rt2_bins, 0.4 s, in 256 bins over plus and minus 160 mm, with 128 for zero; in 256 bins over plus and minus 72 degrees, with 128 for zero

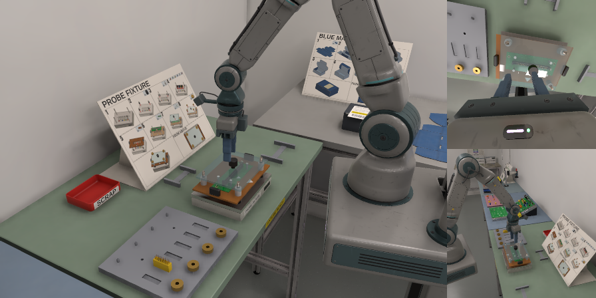R 449 -48 162, 1 0 -100, 1 -100 0, 44. Base. Camera 204 920 725, 23 -84 -48, -96 -26 0

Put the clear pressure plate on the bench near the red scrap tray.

0 127 110 115 128 128 109 153 128 128 128
